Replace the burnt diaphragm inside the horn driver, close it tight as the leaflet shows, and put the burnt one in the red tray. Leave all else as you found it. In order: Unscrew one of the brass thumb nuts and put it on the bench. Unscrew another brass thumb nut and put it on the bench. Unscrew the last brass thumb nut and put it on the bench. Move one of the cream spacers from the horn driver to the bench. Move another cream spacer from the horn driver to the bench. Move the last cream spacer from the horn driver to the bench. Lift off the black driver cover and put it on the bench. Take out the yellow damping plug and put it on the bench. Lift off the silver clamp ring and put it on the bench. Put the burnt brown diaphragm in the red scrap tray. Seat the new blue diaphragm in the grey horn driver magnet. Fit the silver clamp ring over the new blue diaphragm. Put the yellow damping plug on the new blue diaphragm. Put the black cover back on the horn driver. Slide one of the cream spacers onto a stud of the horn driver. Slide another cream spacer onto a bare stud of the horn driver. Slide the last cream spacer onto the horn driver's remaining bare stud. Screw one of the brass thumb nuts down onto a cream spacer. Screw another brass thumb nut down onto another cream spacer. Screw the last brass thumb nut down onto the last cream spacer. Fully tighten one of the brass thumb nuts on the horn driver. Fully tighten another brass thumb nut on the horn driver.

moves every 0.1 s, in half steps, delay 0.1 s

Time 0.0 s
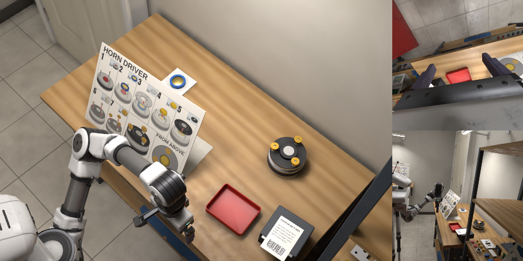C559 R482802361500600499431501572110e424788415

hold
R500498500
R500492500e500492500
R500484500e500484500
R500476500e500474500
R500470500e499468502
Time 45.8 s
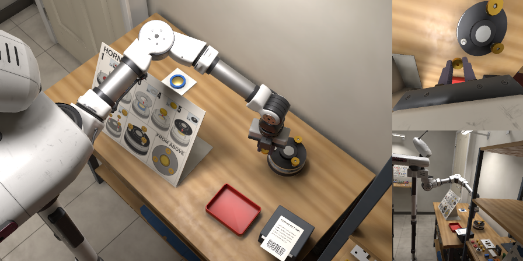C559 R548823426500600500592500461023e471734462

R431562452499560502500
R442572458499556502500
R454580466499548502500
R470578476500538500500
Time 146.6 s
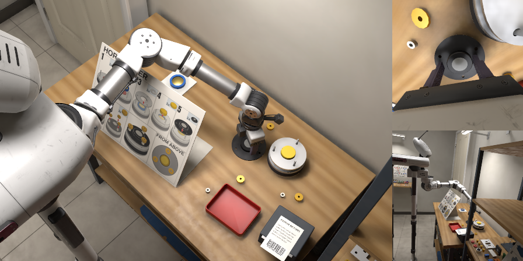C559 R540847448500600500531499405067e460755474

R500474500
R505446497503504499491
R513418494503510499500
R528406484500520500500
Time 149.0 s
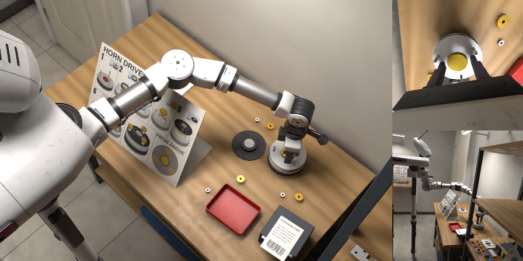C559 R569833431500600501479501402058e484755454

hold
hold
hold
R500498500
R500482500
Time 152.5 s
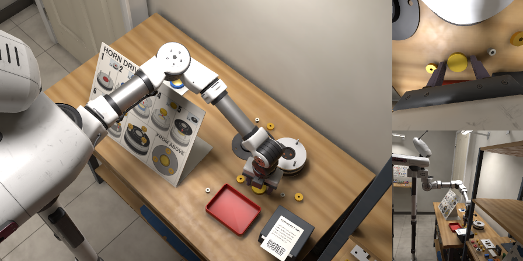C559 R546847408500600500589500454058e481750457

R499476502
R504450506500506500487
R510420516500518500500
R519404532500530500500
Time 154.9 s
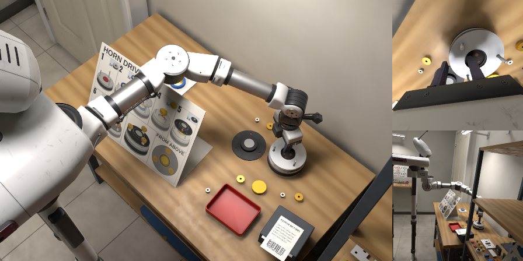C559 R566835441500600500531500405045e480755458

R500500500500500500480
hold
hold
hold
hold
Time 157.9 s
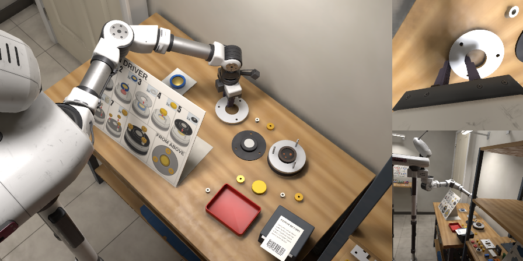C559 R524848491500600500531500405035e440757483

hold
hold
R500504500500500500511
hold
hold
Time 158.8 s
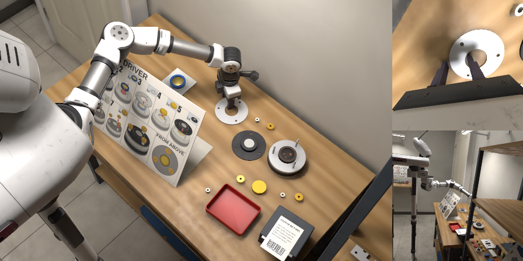C559 R524848491500600500531500405046e440757483

R516438478502496501500
R532424460500492500500
R548426438500488500500
R555438428500484500500
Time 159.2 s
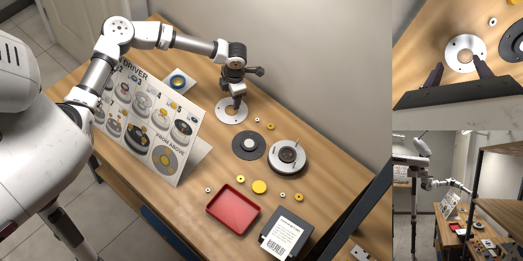C559 R528836486500600501534500406070e441751482

R560450419500480500500
R563460417500476500500
R566466414500474500500
R567470412498474499500
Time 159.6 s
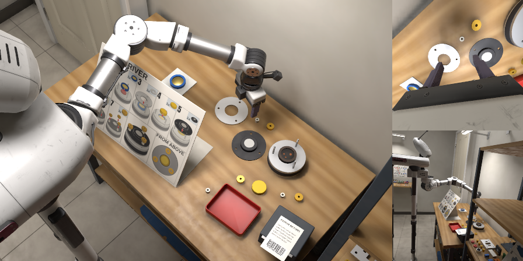C559 R540826470500600501548501412070e452746477

R567476412500476500500
R567480412500476500500
R567486410501476498500
R567492412501476498500
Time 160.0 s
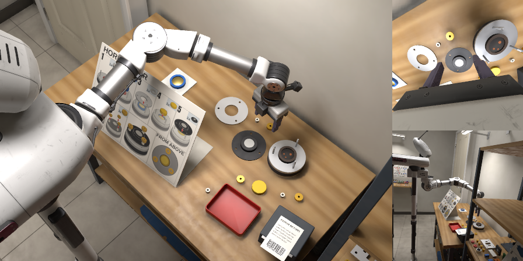C559 R556821449500600500564500423070e469744466

R567500412501480498500
R563510417500484500500
R548520438500488500500
R530526461500492500500
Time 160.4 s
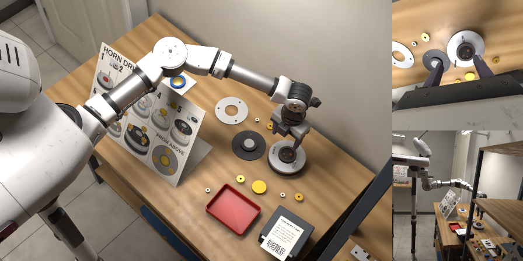C559 R568823433499600500573501432070e482747455

R511518485
R504506495
hold
R500500500
hold
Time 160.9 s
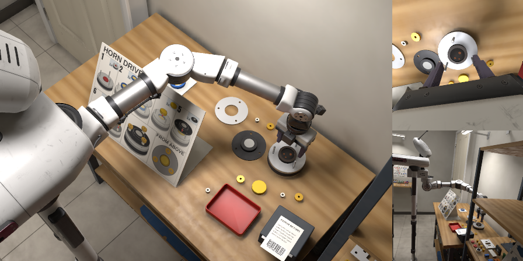C559 R569825431499600500574501433070e484748453

R500508500
R498518499499500497500
R497532501
R497544501
R500546500
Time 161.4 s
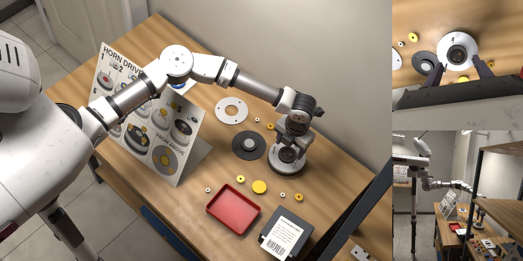C559 R569830431500600500574500433070e484751454

R500540500
R500530500
R500520500
R500512500
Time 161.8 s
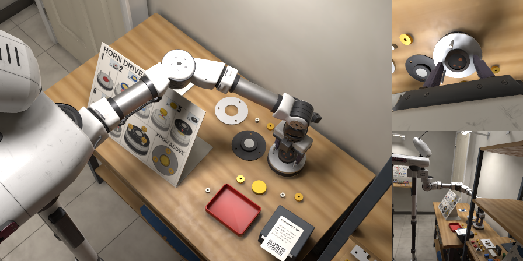C559 R569837431500600500574500433070e485755453

hold
hold
R500500500500500500482
hold
hold
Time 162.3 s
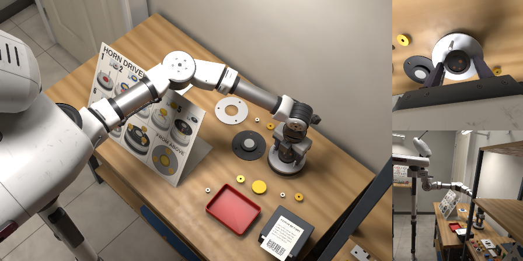C559 R569838431500600500574500433070e485755453

hold
hold
hold
R500496500
R500480500500500500495
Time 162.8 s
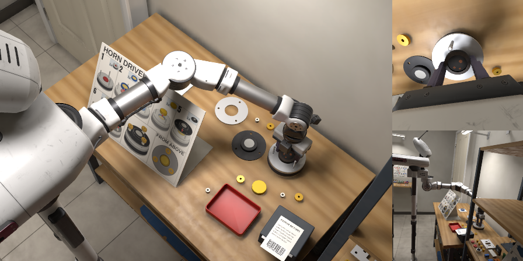C559 R569838431500600500574500433057e485755453

R500458500
R500438500
R499428497
R484440484
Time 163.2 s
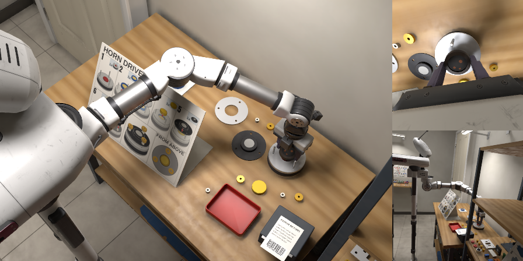C559 R569829431501600500574499433057e483749454

R468460469
R446482447
R431494429
R421504419
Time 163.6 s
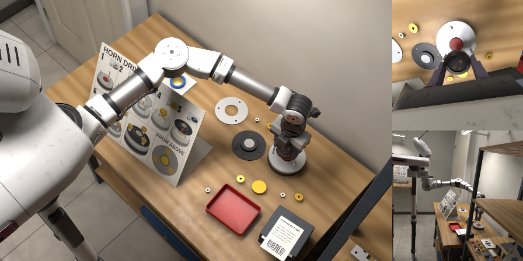C559 R561822424501600500574500433057e479742458

R417510418
R419516419
R419522421
R420528421
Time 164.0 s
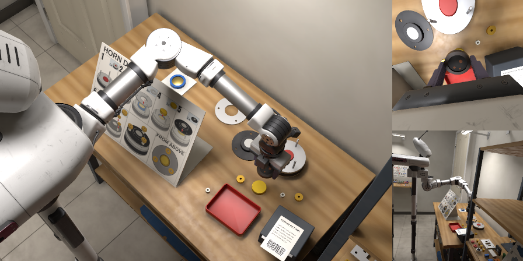C559 R545824407501600500574500433057e476738459

R422532422
R426542425
R434550432
R452552453
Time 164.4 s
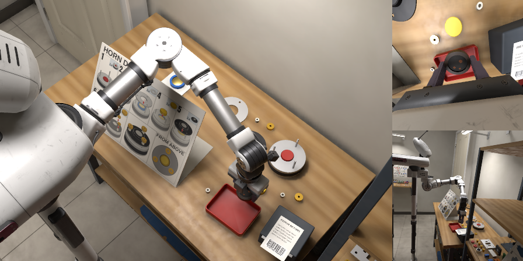C559 R530831392501600501574500433057e478739457

R475544473
R490526491
R497510497
hold
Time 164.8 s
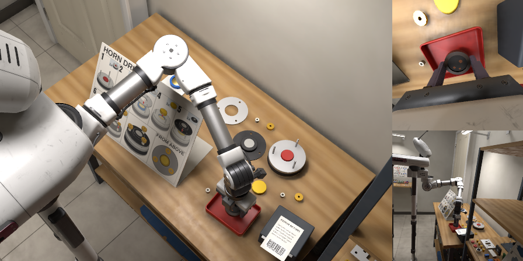C559 R525838387500600500574500433057e480741455

hold
hold
R498502506
R497506510
R498516508
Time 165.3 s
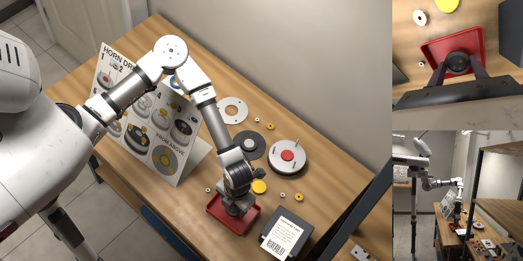C559 R524839388500600500574500433057e480742456

R499524504
R500530500
R500534500
R500530500
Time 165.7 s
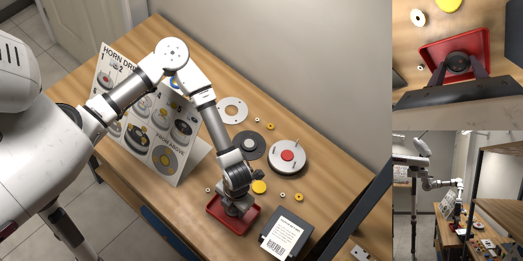C559 R524845388500600500574500433057e481745456

R500522500
R500510500
hold
R500504500
hold
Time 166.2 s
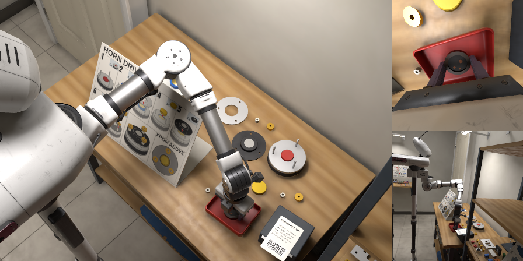C559 R524847388500600500574500433057e482747456

hold
R500500500
hold
hold
hold
R500500500500500500511
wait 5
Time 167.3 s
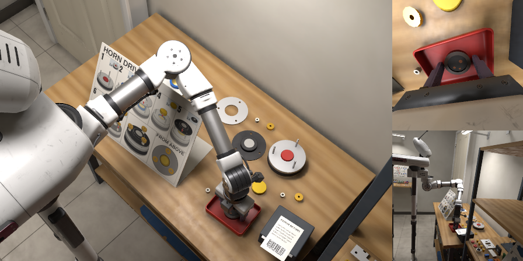C559 R524847388500600500574500433068e481747456

R500494500
R500478500
R504458501
R515442507
R526432517500500500503
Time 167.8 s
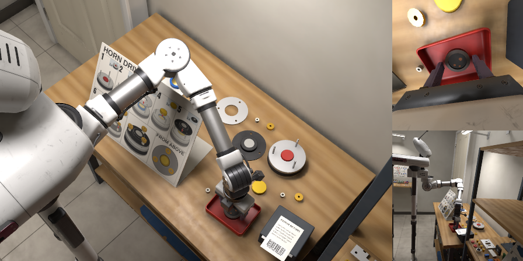C559 R525842388500600500574500433068e480742456

R539424536
R541418554
R538420571
R528426581
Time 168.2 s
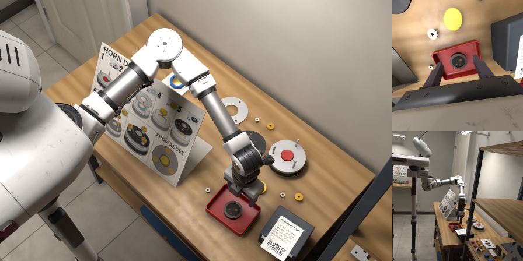C559 R532826396501600500574500433071e474735460

R516434592
R508442599
R499452605499500502500e441508546
R492460607e438522549
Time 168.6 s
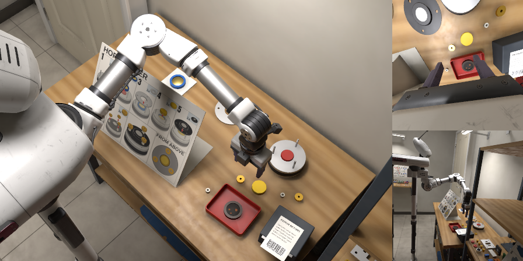C559 R535813415501600500574500433071e462731467

R485468609
R478474611
R474480611
R470486612
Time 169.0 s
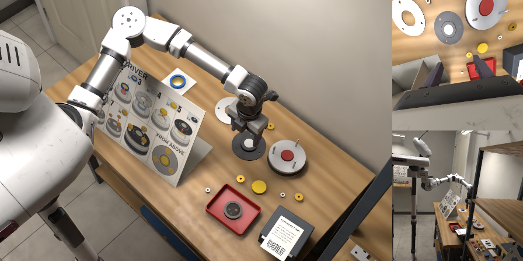C559 R532806437500600499574499433071e449733475

R466492611
R462496610
R458500608
R456506608
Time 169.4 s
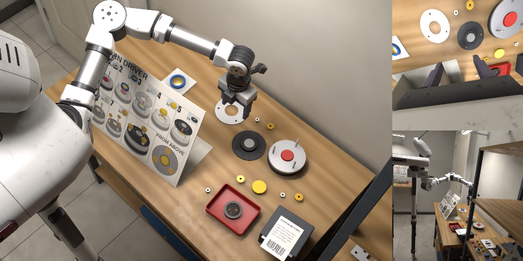C559 R525805460500600500574499433071e436733480

R451512604
R447518603
R444522600
R441528596
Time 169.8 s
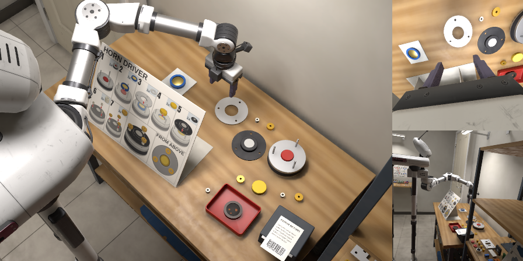C559 R515807481500600500574499433071e424736483

R437536589
R435544584
R431552576
R427560569
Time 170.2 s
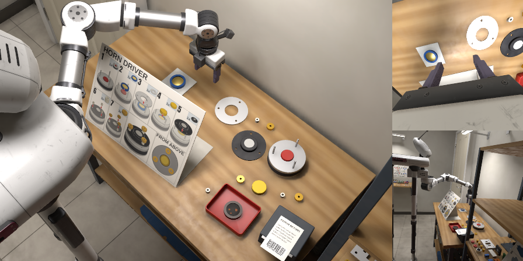C559 R504814497501600500574499433071e415740484

R424568557
R426574541
R427580524
R436578510
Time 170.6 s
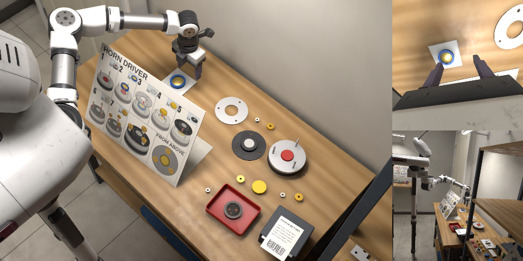C559 R489827509501600500574499433071e404746485

R449564500
R468542494
R487520496
hold
